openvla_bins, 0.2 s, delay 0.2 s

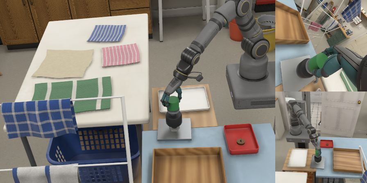R 153 50 1700, 11 80 59, -87 37 -33, 44, tips 12 12 104, 18 68 105, 4 68 105. Base. Camera 1221, -10 -80 -59

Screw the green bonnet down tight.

128 128 128 136 190 175 88 127 123 132 128 132 130 128 130 129 128 128 128
